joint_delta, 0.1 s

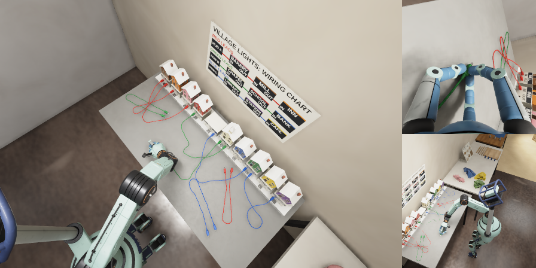R joints -18 51 98 -92 -47 90, 464 368 30, 0 80 -60, 86 30 41, 8, tips 0 -15 144, 7 4 142, -11 8 144. Torso joints 285. Base. Camera 387 -84 1247, 27 23 -93, 74 -67 5

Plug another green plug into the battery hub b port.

R499481507489500516504t500500501i505503503m497498501 B500500500
